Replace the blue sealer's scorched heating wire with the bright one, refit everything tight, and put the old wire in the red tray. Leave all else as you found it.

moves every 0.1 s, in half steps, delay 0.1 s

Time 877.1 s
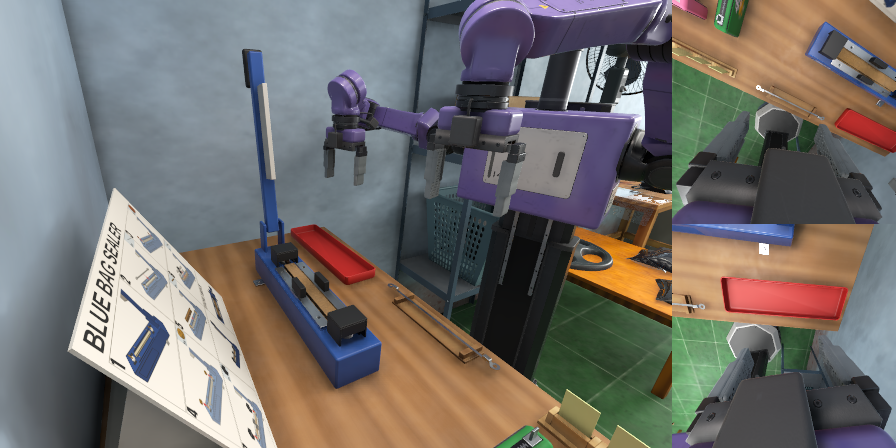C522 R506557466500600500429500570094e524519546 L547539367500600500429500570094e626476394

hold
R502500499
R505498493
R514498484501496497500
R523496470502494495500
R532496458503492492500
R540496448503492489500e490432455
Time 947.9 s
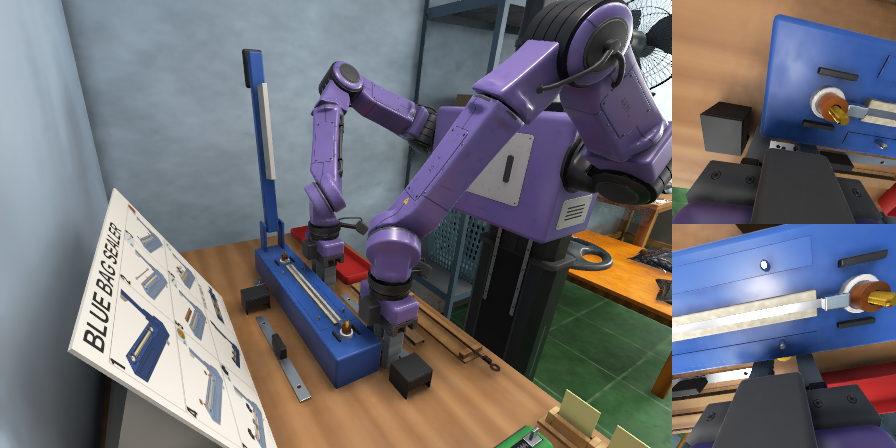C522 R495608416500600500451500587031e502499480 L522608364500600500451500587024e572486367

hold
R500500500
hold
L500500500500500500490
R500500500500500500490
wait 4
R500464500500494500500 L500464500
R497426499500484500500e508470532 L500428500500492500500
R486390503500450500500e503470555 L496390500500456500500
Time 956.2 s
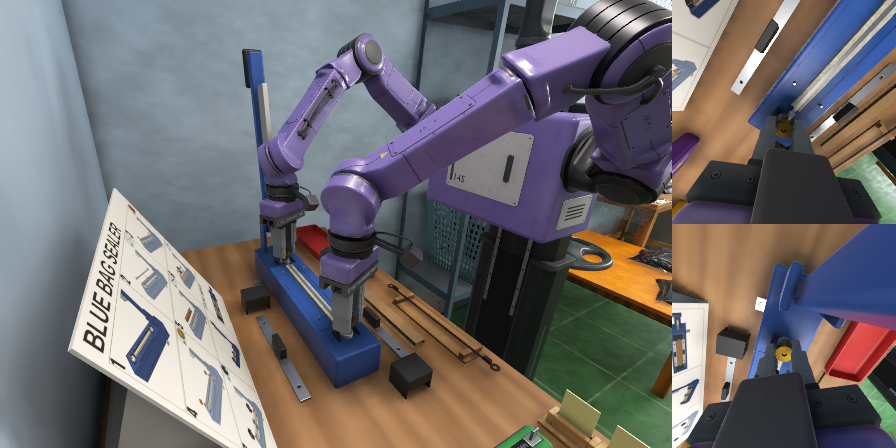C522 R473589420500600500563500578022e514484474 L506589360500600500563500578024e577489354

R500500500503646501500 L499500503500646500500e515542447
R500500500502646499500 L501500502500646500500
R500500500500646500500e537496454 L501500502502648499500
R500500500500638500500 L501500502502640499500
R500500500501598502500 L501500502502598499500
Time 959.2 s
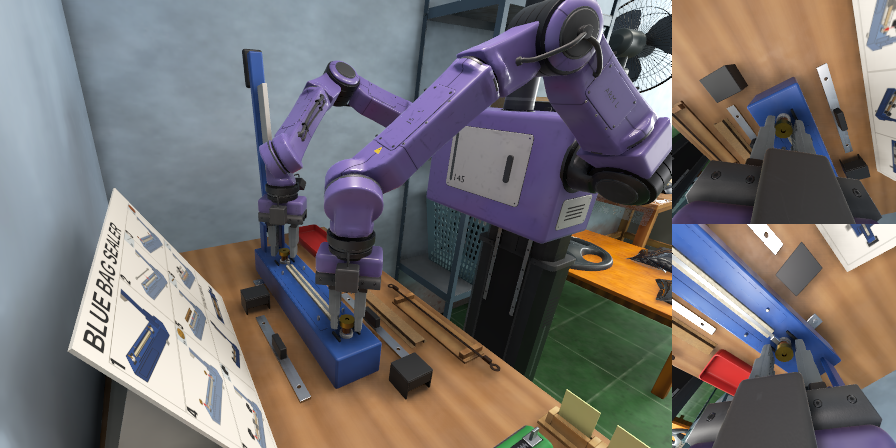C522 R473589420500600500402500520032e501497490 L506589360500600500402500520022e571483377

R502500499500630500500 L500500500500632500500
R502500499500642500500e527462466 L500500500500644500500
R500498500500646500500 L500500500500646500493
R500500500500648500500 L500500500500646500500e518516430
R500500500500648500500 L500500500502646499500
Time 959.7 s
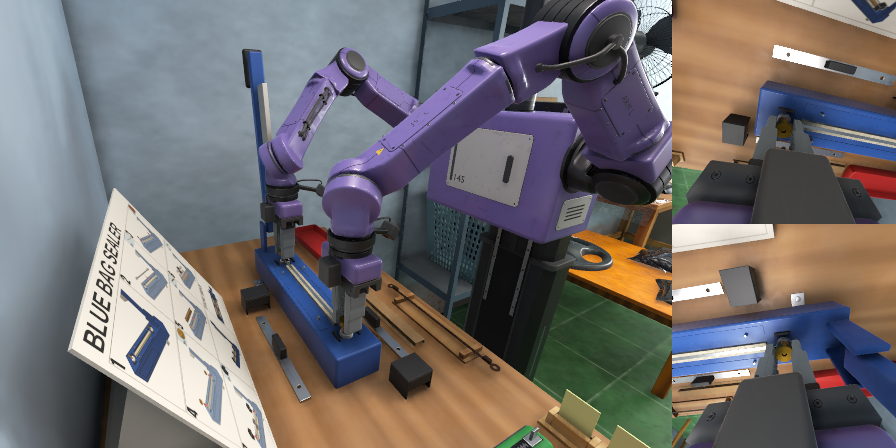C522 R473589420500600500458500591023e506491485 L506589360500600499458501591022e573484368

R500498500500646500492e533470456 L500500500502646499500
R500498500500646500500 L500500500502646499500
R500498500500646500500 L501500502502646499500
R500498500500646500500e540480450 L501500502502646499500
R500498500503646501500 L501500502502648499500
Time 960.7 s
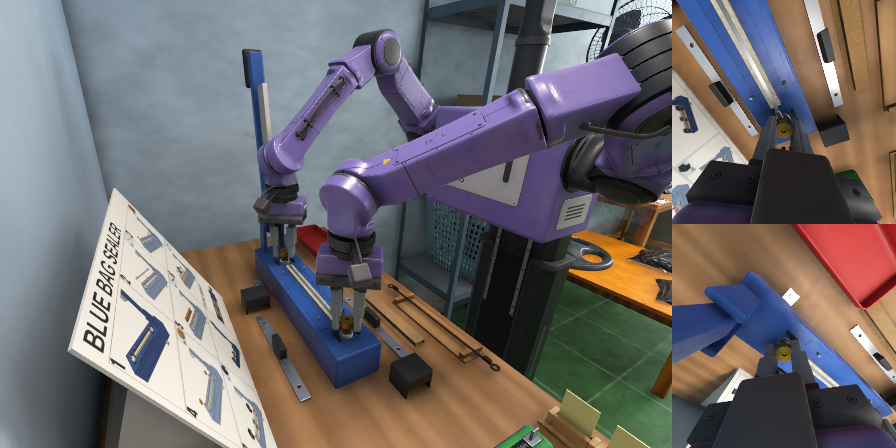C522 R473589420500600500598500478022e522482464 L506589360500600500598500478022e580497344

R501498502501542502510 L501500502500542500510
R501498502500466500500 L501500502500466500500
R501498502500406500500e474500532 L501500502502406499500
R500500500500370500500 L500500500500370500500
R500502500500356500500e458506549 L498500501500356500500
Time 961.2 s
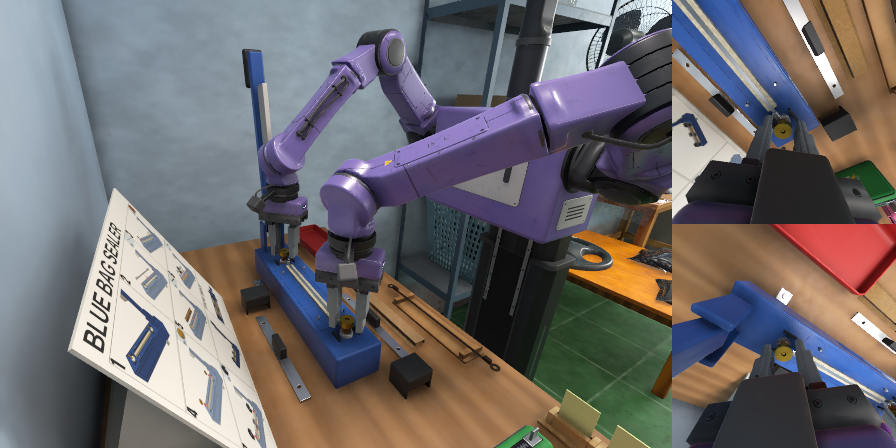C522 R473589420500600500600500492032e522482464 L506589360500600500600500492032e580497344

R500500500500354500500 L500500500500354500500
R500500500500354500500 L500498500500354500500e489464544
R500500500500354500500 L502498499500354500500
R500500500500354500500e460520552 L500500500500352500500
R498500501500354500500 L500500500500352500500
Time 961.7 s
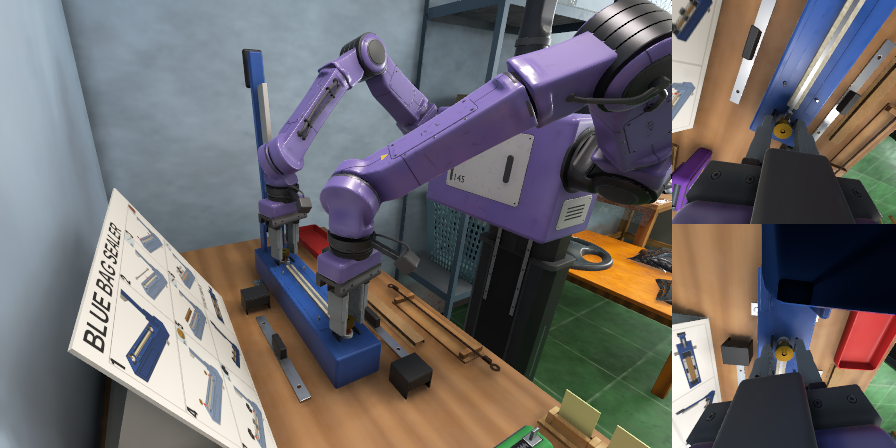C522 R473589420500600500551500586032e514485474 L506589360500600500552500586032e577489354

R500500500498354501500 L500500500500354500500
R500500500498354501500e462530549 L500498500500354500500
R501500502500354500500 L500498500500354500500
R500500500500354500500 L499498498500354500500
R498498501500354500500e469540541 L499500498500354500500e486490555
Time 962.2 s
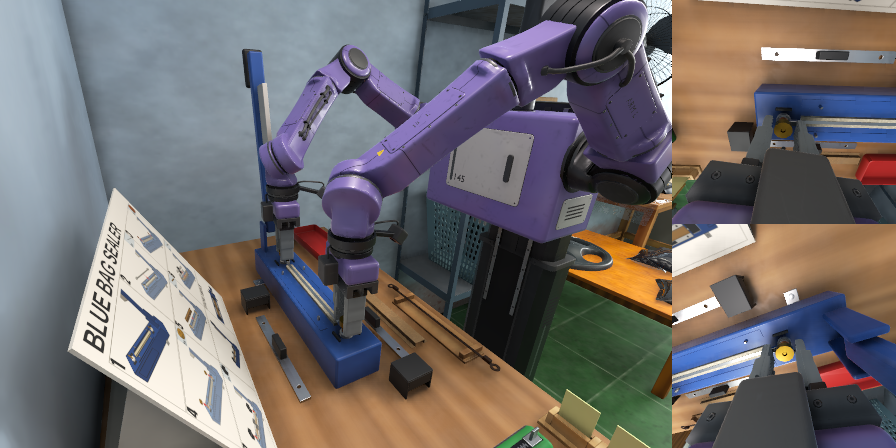C522 R473589420500600500446500584032e505491485 L506589360500600500446500584032e573484368

R500500500500354500500 L500500500500354500500
R500500500500362500500 L500500500500362500500
R500500500500402500500e482530523 L500498500500402500500
R500498500500458500485 L502500499500458500485
R502500499500534500500 L502500499500534500500
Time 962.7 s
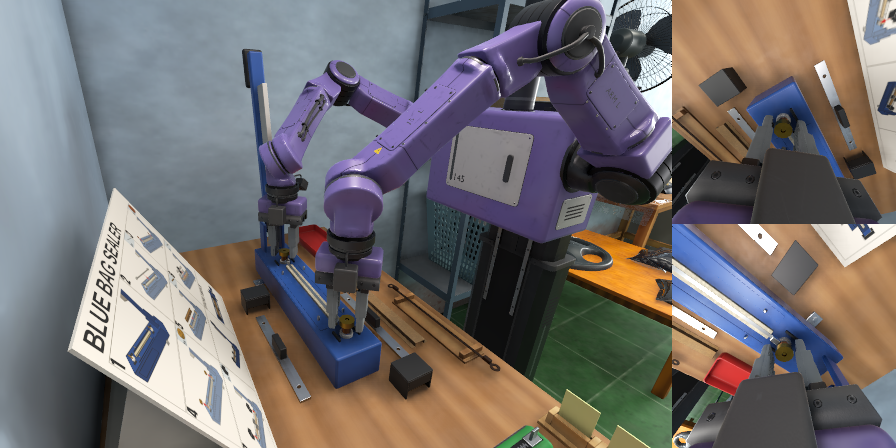C522 R473589420500600500401500514024e501498491 L506589360500600500401500514024e571483377

R502500499500594500500 L500502500500594500500
R502500499500630500500e523464470 L500502500500632500500
R502500499500644500500 L500502500500644500500
R502500499500646500490 L500502500500646500490
R500500500500648500500e532464458 L500500500502648499500
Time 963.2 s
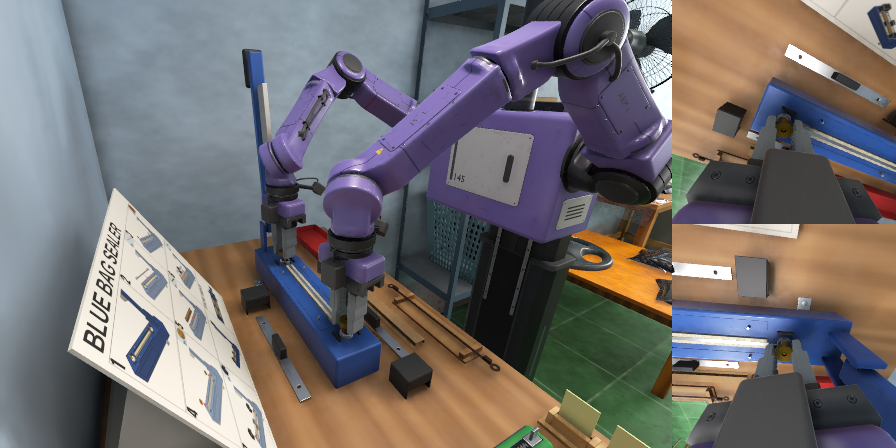C522 R473589420500600500448500585023e506491485 L506589360500600499448501585024e573484367

R500500500502648499500 L500500500502648499500
R500500500502648499500 L500500500502648499500e516528431
R500500500500646500500 L500500500500646500500
R500500500500646500500e538476451 L498500501502646499500
R500500500503646501500 L498500501502646499500
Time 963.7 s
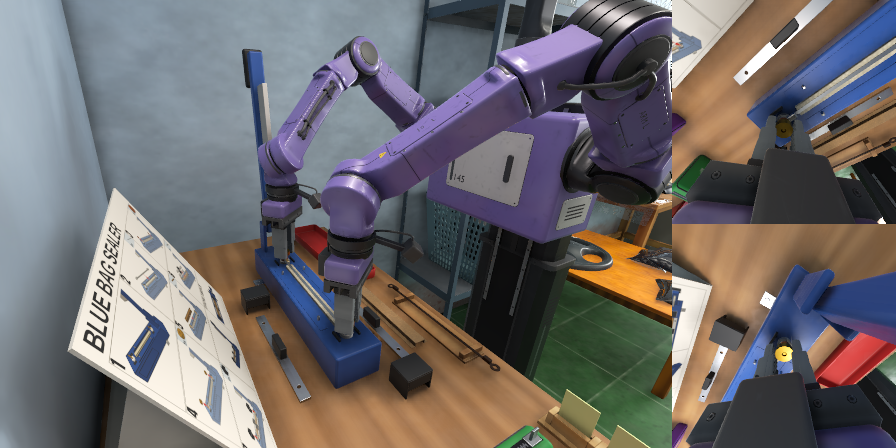C522 R473589420500600499553500585023e514484475 L506589360500600499554500584024e577489354

R500500500503648501500e540486450 L499500503502646499500
R500500500502646499500 L499500503503646501500
R500500500500646500500 L501500502503646501500
R500500500500646500500 L501500502502646499500e515544454
R500500500500638500500 L501500502500640500500
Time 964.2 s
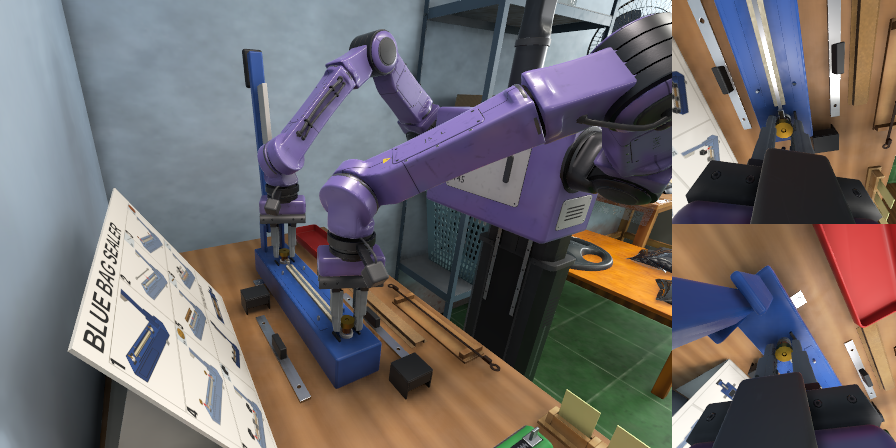C522 R473589420500600499599500489023e522482464 L506589360500600500599500489024e580497343

R500500500502598499500 L501500502500598500500
R500500500502542499510 L501500502500542500510
R500500500500466500508 L501500502500466500508
R501500502500406500500e472500533 L501500502502408499500e495476521
R501500502500370500500 L501500502500370500500
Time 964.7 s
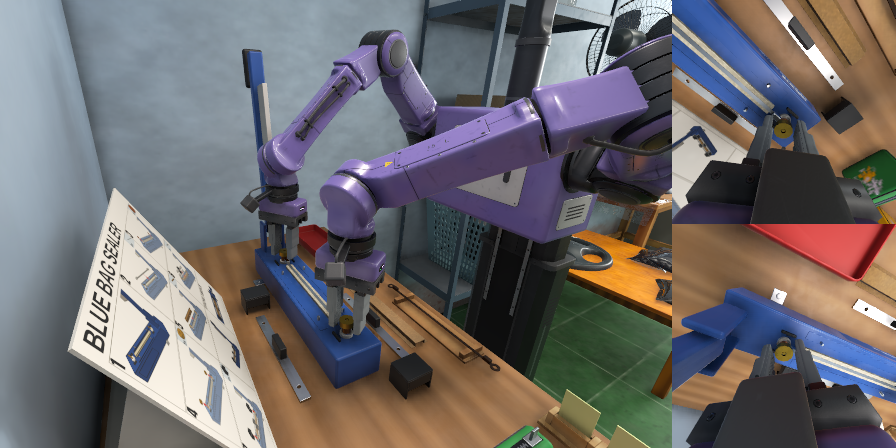C522 R473589420500600500596500471031e524482462 L506589360500600500596500471032e580499342

R501500502500356500500 L498500501500356500500
R500500500500354500500e459508551 L500500500500354500500e488462542
R500500500500354500500 L500498500500354500500
R500500500500354500500 L502500499500354500500
R498498501498354501500e460520552 L500500500500352500500
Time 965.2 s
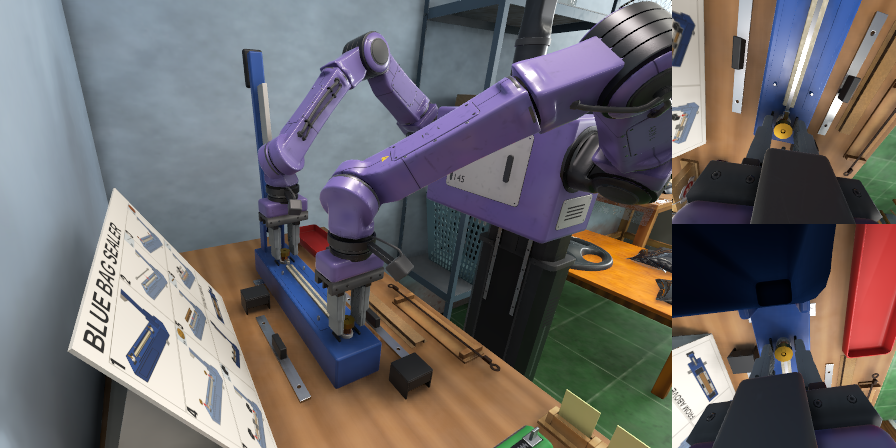C522 R473589420500600500569500572031e515484472 L506589360500600500570500572032e577490352

R500500500500354500500 L500500500500352500500
R500500500500354500500 L500498500500354500500e486476552
R500500500500354500500 L500498500500354500500
R500500500500354500500e462536549 L499500498500354500500
R500500500500352500500 L500500500500354500500
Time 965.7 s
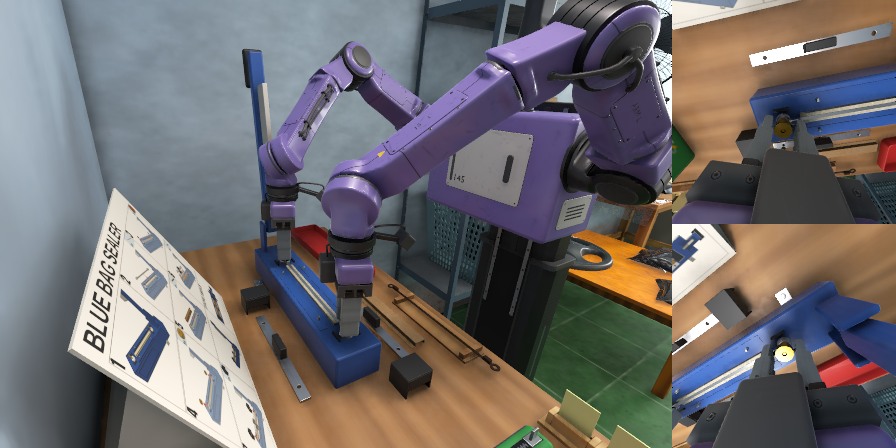C522 R473589420500600500466500594031e507490483 L506589360500600500466500594032e574485364

R498500501500354500500 L500500500500354500500
R498500501500354500500e470542538 L500498500500354500500
R500500500500362500500 L500500500500362500500
R500500500500402500500 L499498498500402500500
hold
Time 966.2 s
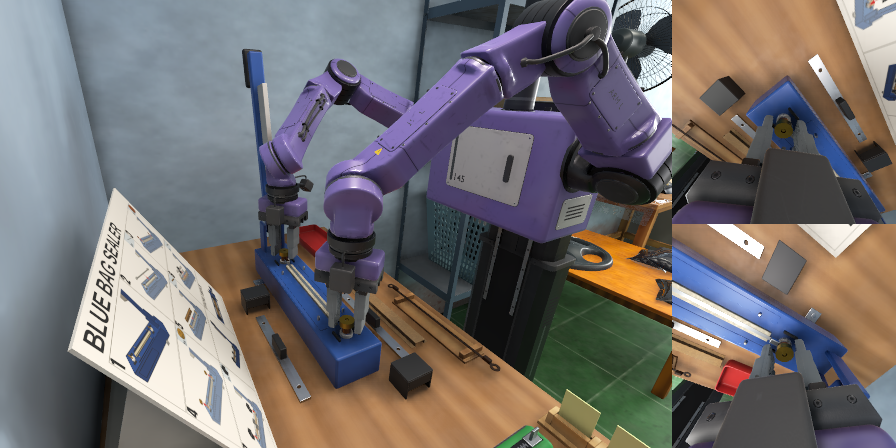C522 R473589420500600500402500519031e501498491 L506589360500600500402500519032e571483376

hold
hold
R502498499500500500500
R502500499500508500485 L501500502500508500485
R500500500500550500500 L501500502500550500500
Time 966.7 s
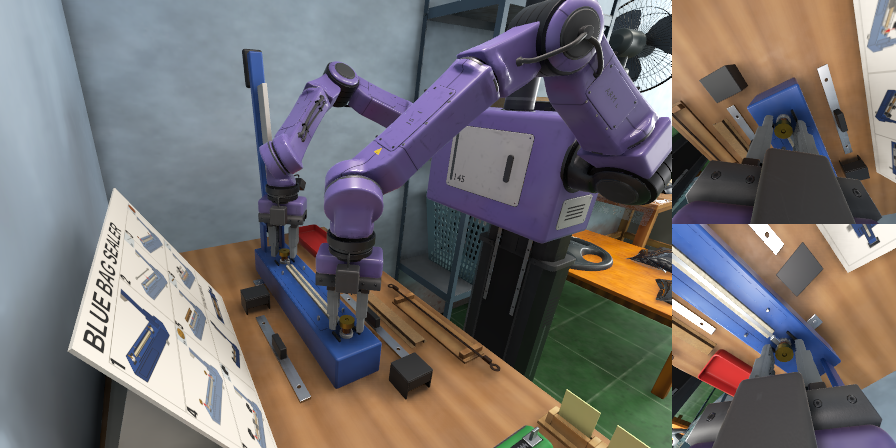C522 R473589420500600500401500513026e501498491 L506589360500600500401500513023e571483377

R500500500500596500500e515476481 L501500502500596500500
R502500499500630500500 L501500502500630500500
R502500499500644500500 L501500502500644500492
R502500499500646500493e530462462 L501500502502648499500e518512430
R502500499500648500500 L501500502502650499500
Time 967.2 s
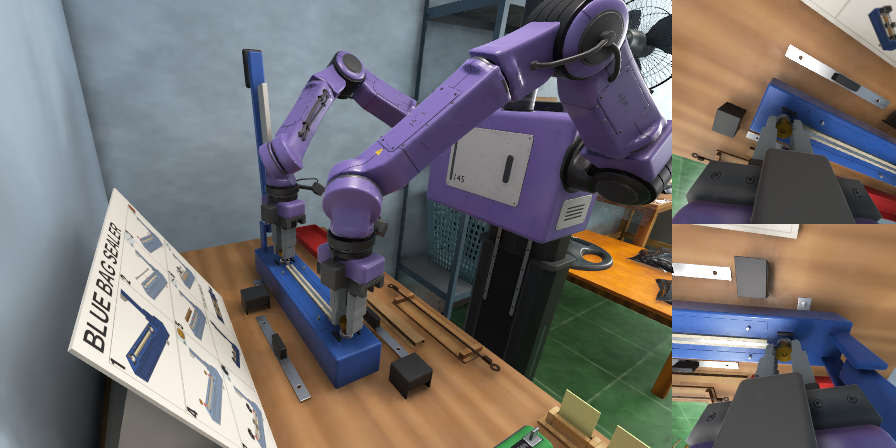C522 R473589420500600500448500585022e506491485 L506589360500600499447501585022e573484367

R502500499500646500500 L501500502502650499500
R502500499500648500500e535470455 L501500502502648499500
R502500499500646500500 L501500502502648499500
R502500499500646500500 L501500502502648499500
R502500499500646500500 L501500502502648499500
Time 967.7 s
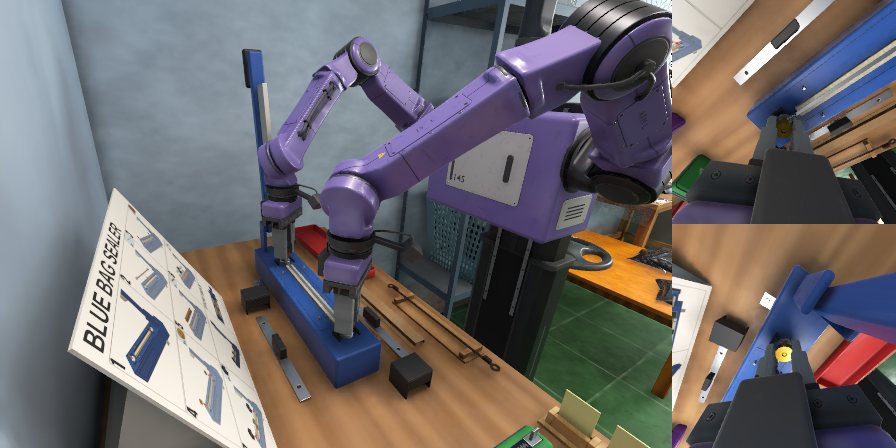C522 R473589420500600500553500585022e513485475 L506589360500600499553501585022e577489354

R502500499500648500500e541484449 L501500502502648499500e517540442
R502500499500648500500 L501500502502648499500
R502500499502648499500 L501500502502648499500
R502500499502646499500e540496450 L501500502502648499500
R502500499502638499500 L501500502502640499500
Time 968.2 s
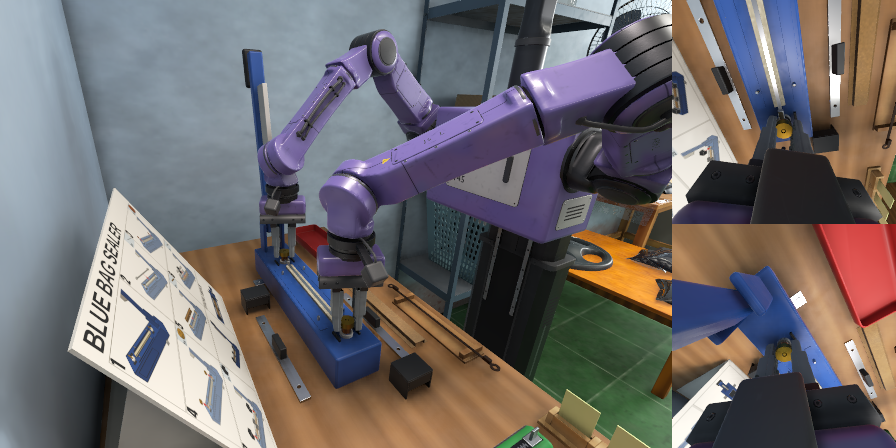C522 R473589420500600500599500489022e522482464 L506589360500600499599500489022e580497343

R502500499500596500500 L500500500503598501500
R500500500501542502510 L500500500501542502510
R500500500500466500500 L500500500500466500500
R500500500500406500500 L501500502500406500500e494478519
R500500500500370500500 L500500500500370500500
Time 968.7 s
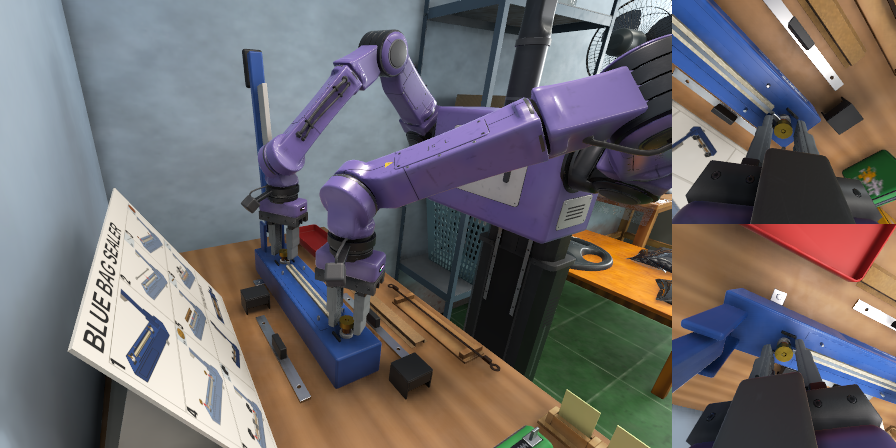C522 R473589420500600500596500471032e524482462 L506589360500600500596500471032e580499342

R498500501500356500500e459504551 L499500503500358500500
R501500502500354500500 L500498500500354500500
R500500500500354500500 L500498500500352500500
R500500500500354500500e460516552 L500500500500352500500
R500498500498354501500 L500500500500354500500
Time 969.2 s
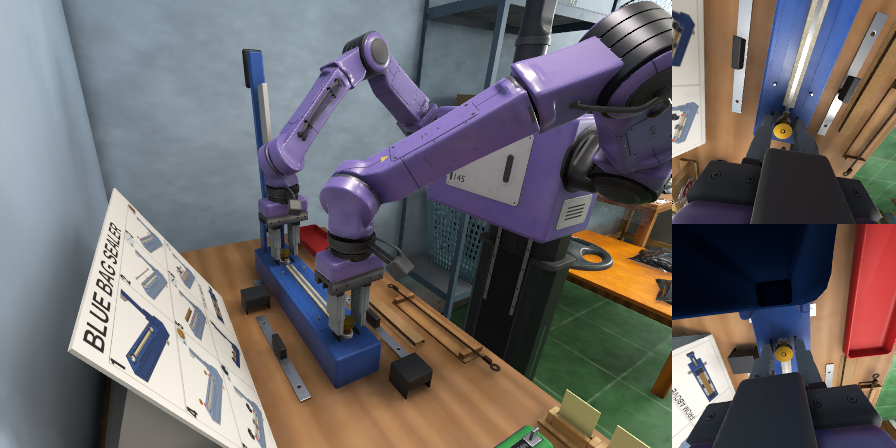C522 R473589420500600500569500572032e515484472 L506589360500600500569500572032e577490352

R500500500500354500500 L500500500500354500500e487474549
R500500500500354500500 L500498500500354500500
R500500500500354500500e462534549 L502500499500354500500
R500498500500354500500 L501500497500354500500
R500500500500354500500 L500500500500354500500
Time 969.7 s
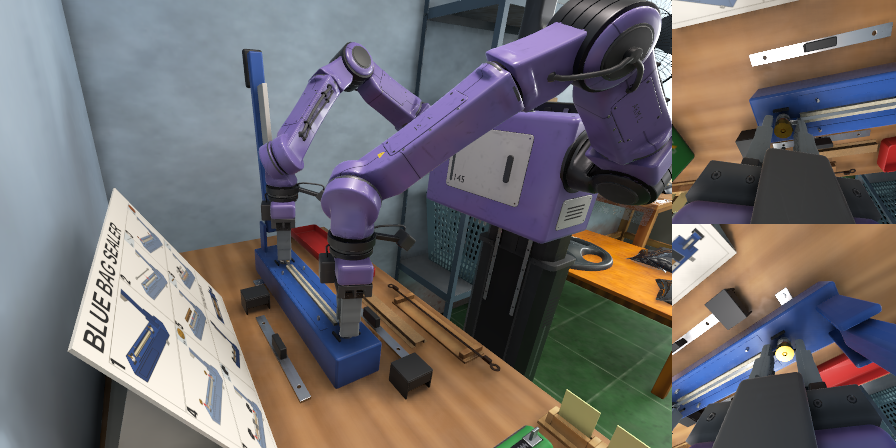C522 R473589420500600500466500594032e507490483 L506590360500600500466500594032e574485364

R498500501500354500500e468540542 L498498501500354500500
R500500500500354500500 L500498500500354500500
R500500500500362500500 L500500500500362500500
R500500500500402500500 L500500500500402500500
R500500500500458500485 L500500500500458500485
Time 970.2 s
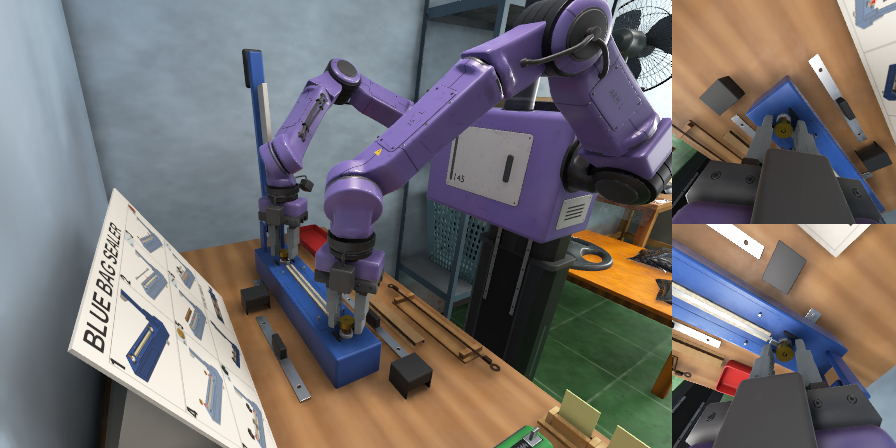C522 R473589420500600500402500519032e501498490 L506589360500600500402500519032e571483376

R500500500500532500500e503496496 L502500499500534500500
R502500499500592500500 L502500499500594500500
R502500499500630500500 L502500499500630500500
R502500499500642500500e526462464 L500500500500642500500e518508434
R502500499500644500500 L500500500500644500490
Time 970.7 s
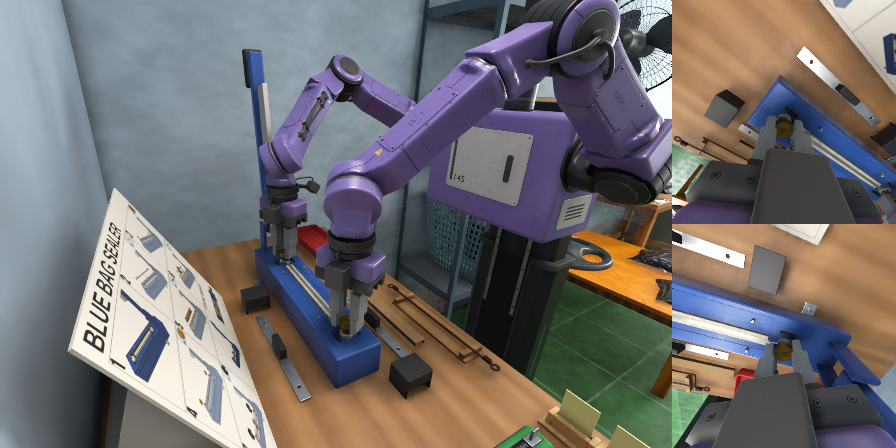C522 R473589420500600500422500563024e503495488 L506589360500600500423500564024e572483372

R502500499502646499490 L500500500502644499500
R502500499500646500500e533468456 L500500500502644499500
R502500499500646500500 L498500501502646499500
R502500499500644500500 L498500501502646499500
R502500499500638500500 L498500501503636501500
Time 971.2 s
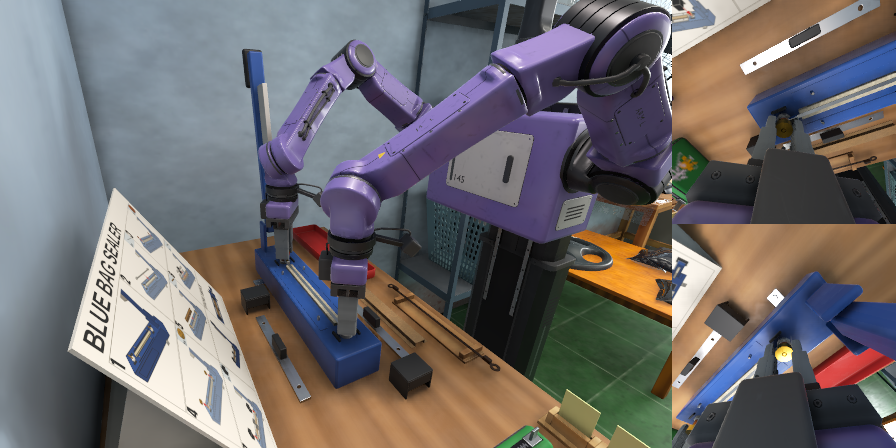C522 R473589420500600500531500595023e511486477 L506589360501600499532500595024e576488356

R500500500500598500500 L500500500501596502500
L501500502501550502500
R498500501500516500500
hold
hold
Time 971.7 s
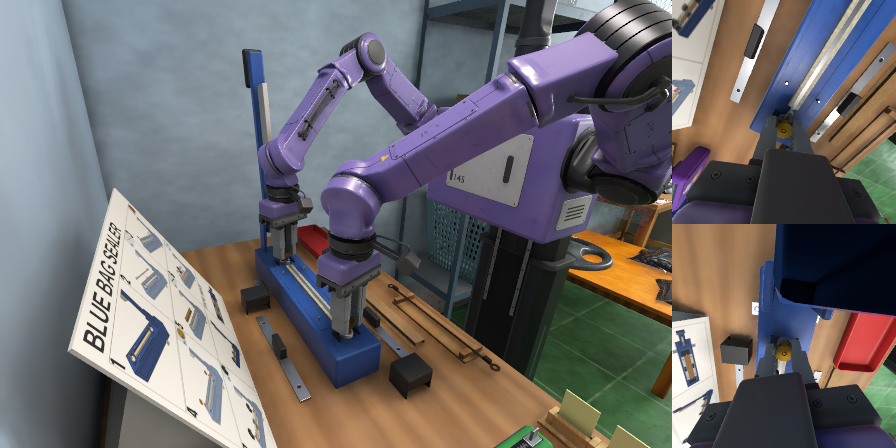C522 R473589420500600500568500574022e515484473 L506589360499600500568500574022e578491352

R498500501500512500500e498500501
R498500501500522500500 L501500502500502500504
R498500501500522500500
hold
hold
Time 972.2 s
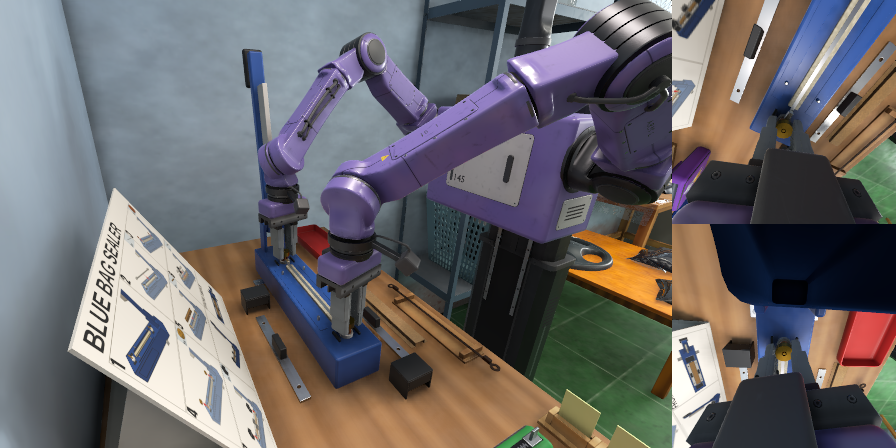C522 R473589420500600500574500567022e515484472 L506589360499600500568500573022e577490352

hold
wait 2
R500500500500502500511 L501500502499500498511
hold
R501500502
hold
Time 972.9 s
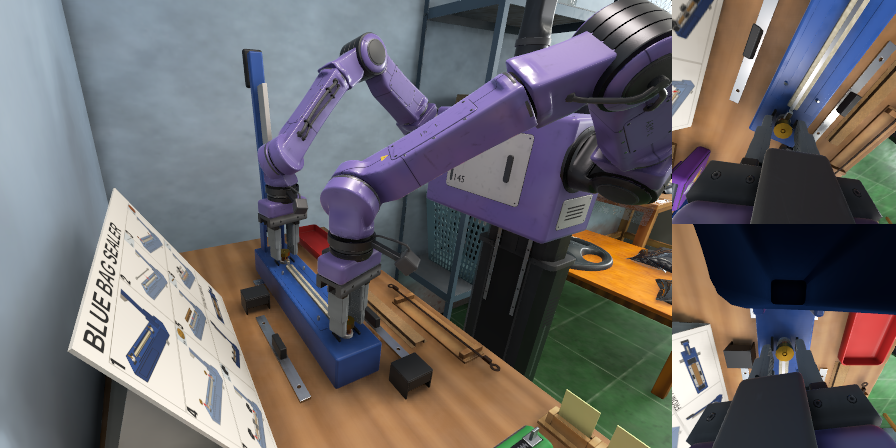C522 R473589420500600500575500566033e515484472 L506589360500600500568500573033e577490352

R501486502500494500500 L500486500
R504462503500484500500 L502462499
R509452513500458500527 L515450508501506502500
R518462527500424500500e495480556 L540458524501514502500e540466490
R527484538500396500500e483490572 L563488539500520500500e541468488
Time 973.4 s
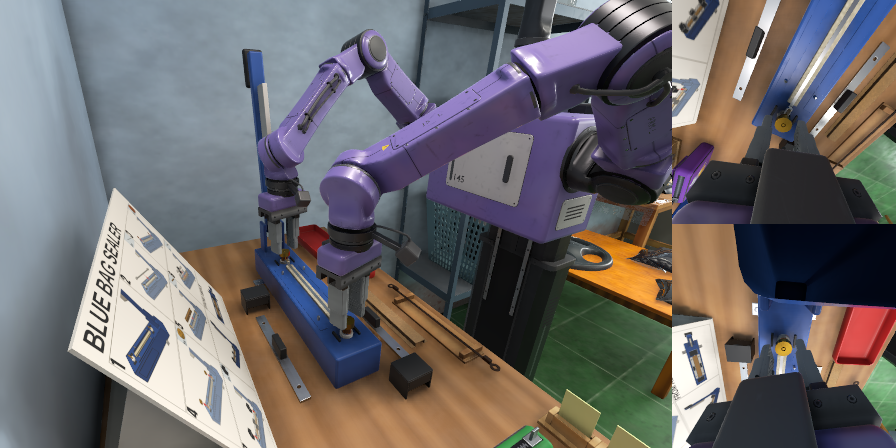C522 R474583421500600500564500577054e516480477 L508584361500600500569500572033e581486351

R529500543500382500500e477500577 L576522546500524500500
R528506546500380500500e477506577 L579550547499524498500
R528508546500378500500e479510576 L579562547501524497500
R535508550500392500500e484510578 L575562545502524499500
R543512561500416500500e493504578 L571556542500522500500
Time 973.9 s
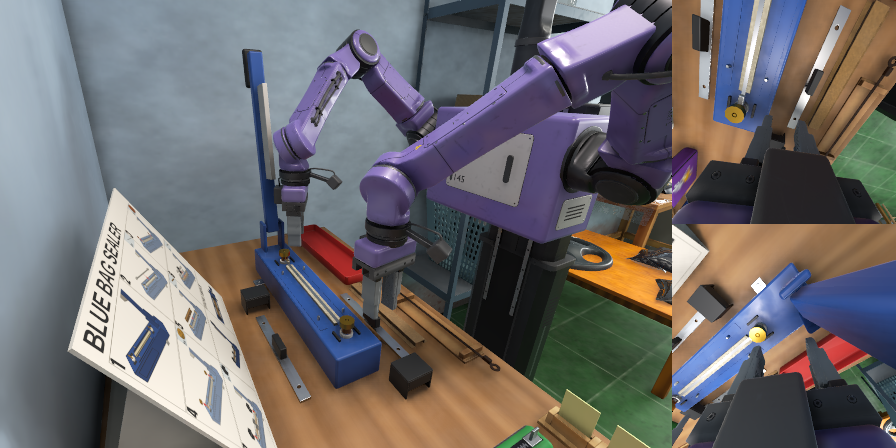C522 R480583431500600500481500598060e512481495 L524591371500600500581500559033e586483350

R547512568500446500500e504498572 L562550538500520500500
R547512568e513490563 L552540531500514500500
R539512558e516490548 L539532523
R529508543502498499500e513492534 L526522516502504499500
R518506527 L516514510
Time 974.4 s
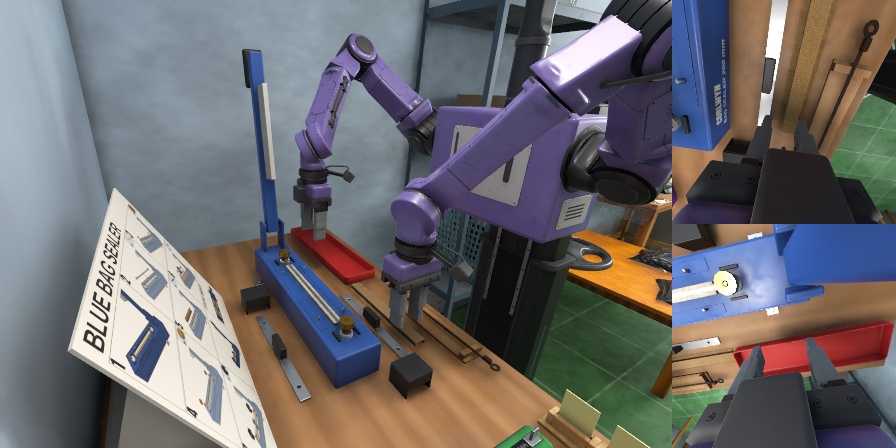C522 R489586445500600499451501587060e514480508 L536600378500600500587500549033e585482352

R509502513
L503502501500500500500
L500500500
hold
hold
L490514516
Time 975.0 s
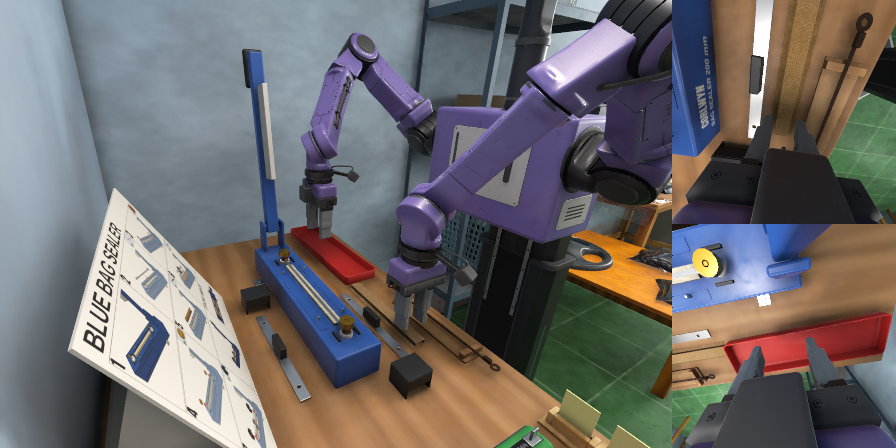C522 R491586447500600500451500587060e514479509 L537601379500600500587500548033e584482352

L483526532
L483536532
L490534519
L498522505
L502510499
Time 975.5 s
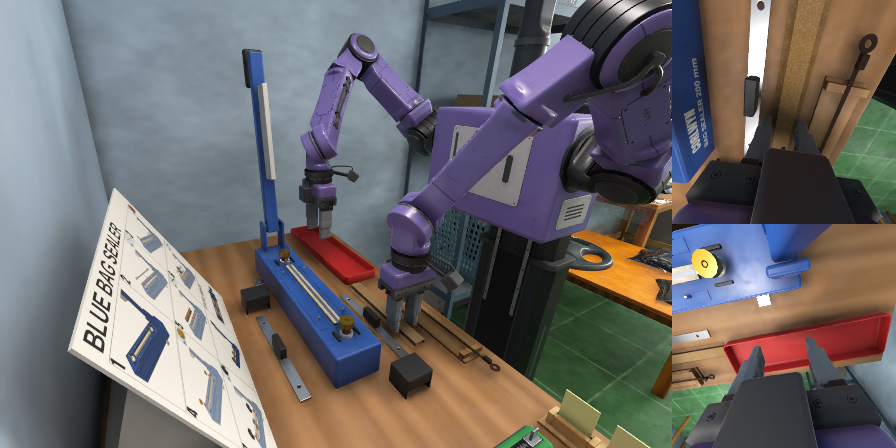C522 R491586447500600500451500587060e514479509 L534608383500600500587500549033e578486356

hold
hold
L498500501500500500487
hold
L500500500
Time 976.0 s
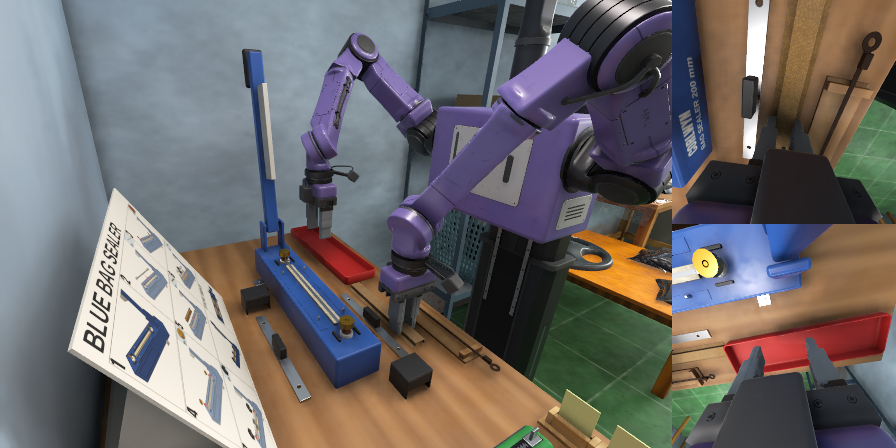C522 R491586447500600500451500587060e514479509 L534608383500600500587500549022e578486356

hold
L502500499500500500497
hold
L500500500
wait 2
L493466499
L480434497
L453410493
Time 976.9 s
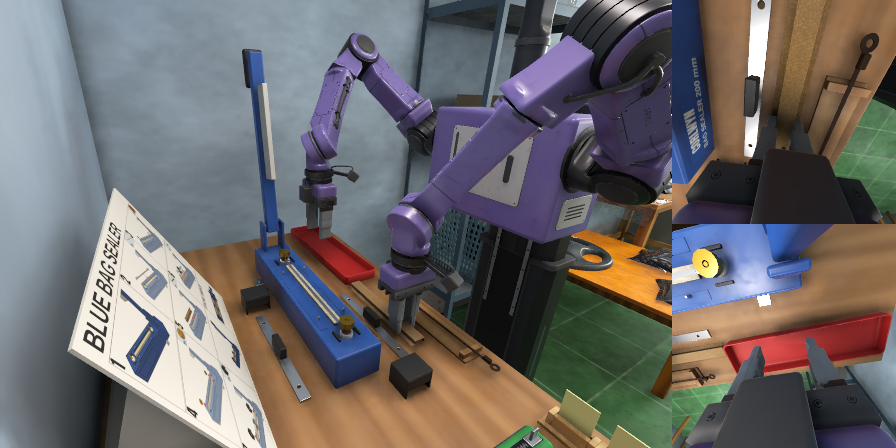C522 R491586447500600500451500587060e514479509 L533603383500600500587500549023e580484356

L424410488
L398422485
L381436483e470528502
L375450484e455540510
L378460482e448546518
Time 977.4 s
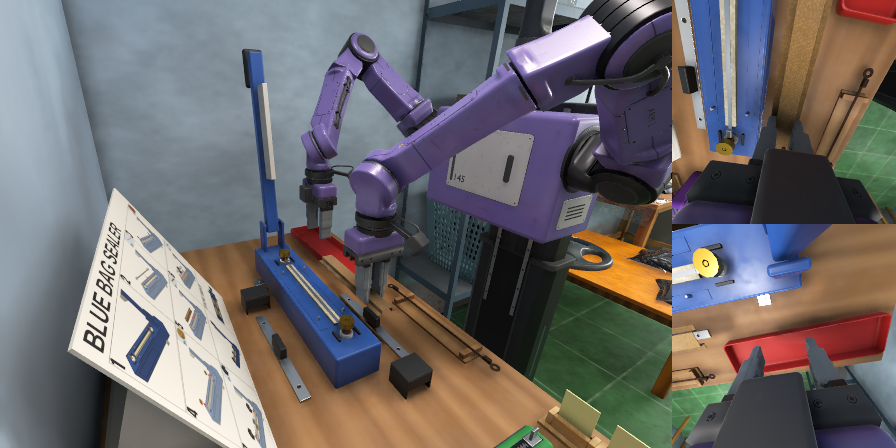C522 R491586447500600500451500587060e514479509 L512587380500600500587499548023e578486355

L400488484e450550521
L426516489e456550519
L459534494
L480534497
L495522498
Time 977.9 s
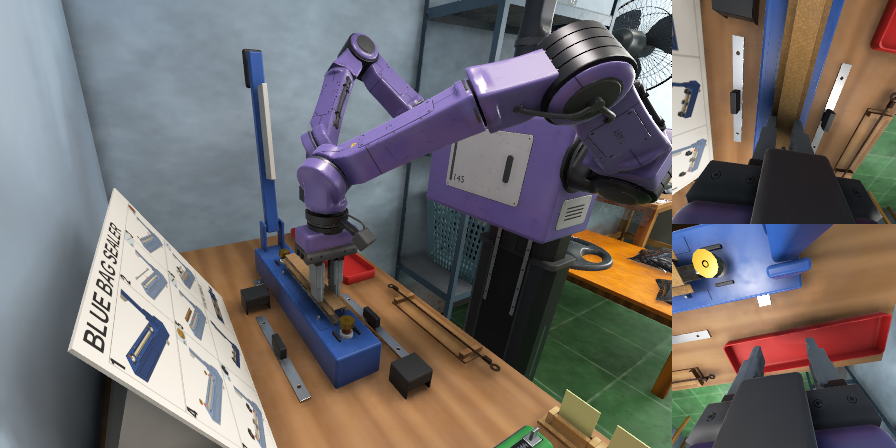C522 R491586447500600500451500587060e514479509 L497588378501600501587499548023e569496358

hold
hold
hold
L500502500498502501500
L500506500
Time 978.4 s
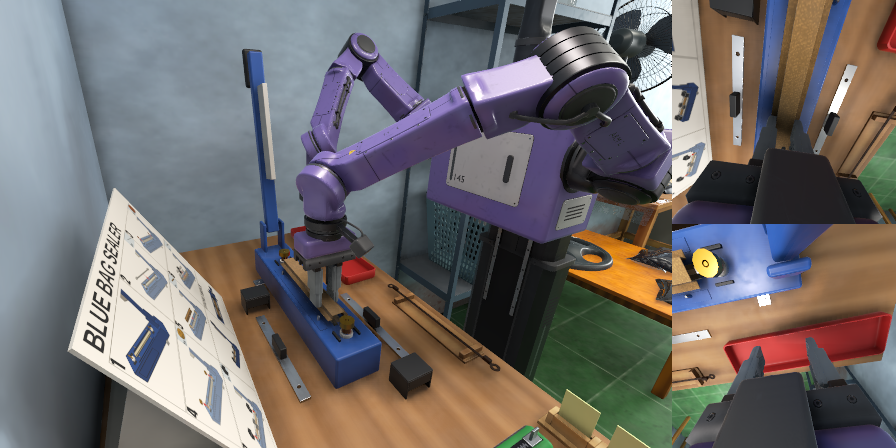C522 R491586447500600500451500587060e514479509 L496590378500600500588500548023e569497359

L500512500
L500518500
L500518500
L500514500
hold
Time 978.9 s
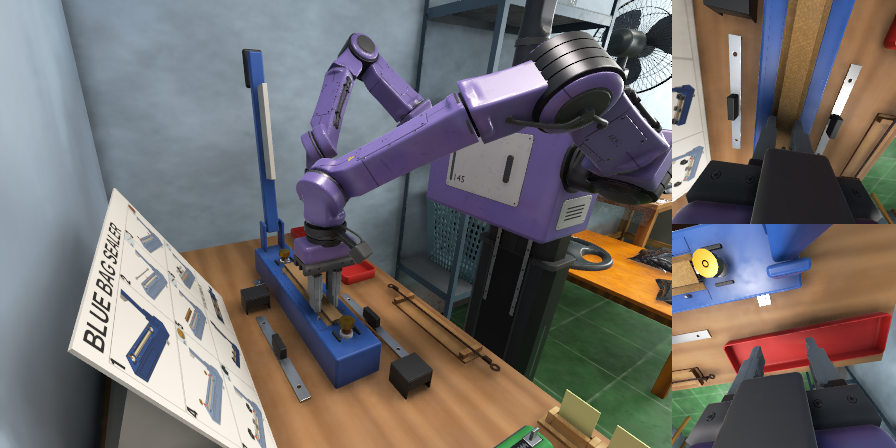C522 R491586447500600500451500587060e514479509 L496593378500600500588500548023e568498359

hold
L502504499500500500511
hold
hold
L500502500
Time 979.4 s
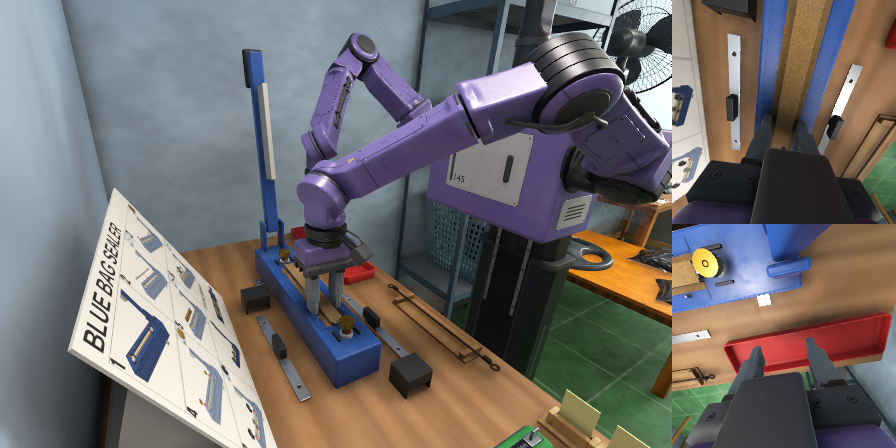C522 R491586447500600500451500587060e514479509 L497593378500600500588500548034e568498359

L500496500
L505472502
L514450506
L545458517
L581490530500500500488
L600520536e538456487
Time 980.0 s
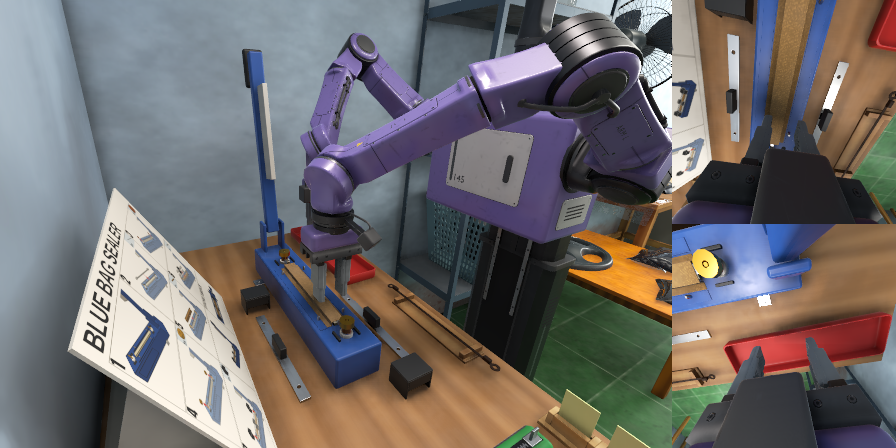C522 R491586447500600500451500587060e514480509 L503587380499600500588501548023e573491358

L600536536
L579546531
L557550522
L533544512
L517534507
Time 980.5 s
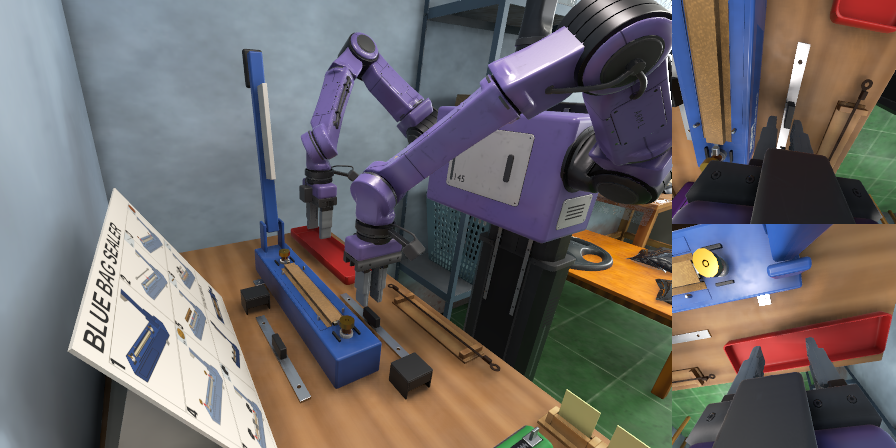C522 R491586447500600500451500587060e514479509 L519596386499600500588501548022e576486358

hold
L503508501
hold
hold
L500520500
L499536498
